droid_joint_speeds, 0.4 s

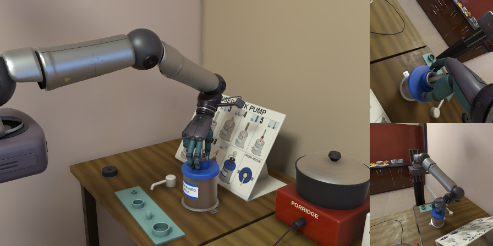R joints 4 84 33 38 138 -101 -8, 618 4 149, 0 0 -100, -90 -44 0, 69, tips 14 5 124, 24 90 125, 6 89 125, -10 41 60, -22 40 54. Torso joints 855. Base. Camera -54 -857 644, 55 77 -33, 81 -58 0

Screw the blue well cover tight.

[0.03, -0.45, -0.10, 1.09, -0.81, 0.89, -0.90, 0.28, 0.000, 0.000, 0.000, 0.000, 0.000, 0.000, 0.000, 0.000, 0.000, 0.000, 0.000, 0.004, -0.002, 0.001, 0.002, 0.001, 0.000, 0.000, 0.000]
